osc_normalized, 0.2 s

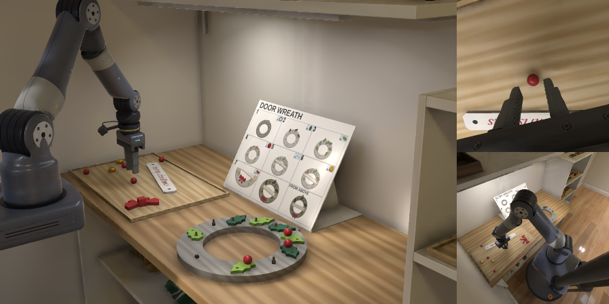R 429 230 859, 0 0 -100, -4 100 0, 33. Base. Camera -245 -1414 1460, 51 80 -30, 84 -54 -3

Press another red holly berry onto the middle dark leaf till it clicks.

[0.004, -0.001, -0.104, 0.000, 0.000, 0.000, 0.39, 0.000, 0.000, 0.000]
